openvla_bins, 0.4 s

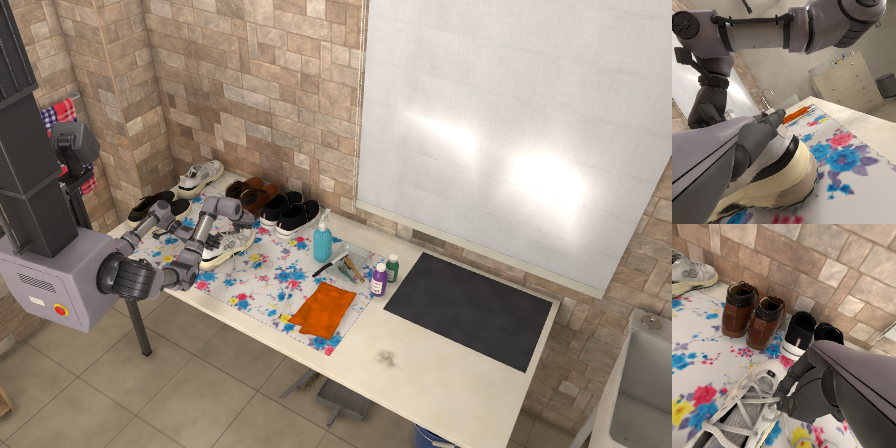R -403 24 2258, -26 71 65, 55 -44 71, 0, tips 11 44 124, 20 48 124, 5 45 64, -12 42 58, -28 39 53. L -560 130 2239, 38 87 33, -84 17 51, 30, tips 56 -104 74, 30 -144 96, 5 -153 102, -20 -144 98, -44 -121 86. Base. Camera 2333, 2 -77 -64

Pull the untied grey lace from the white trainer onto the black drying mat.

127 125 130 140 138 126 40 129 120 129 129 136 128 128 127 134 128 127 130 128 127 130 128 128 128 128 128 128 39 128 128 128 127 128 127 128 128 128 128 129 128 128 128 128 128 128 128
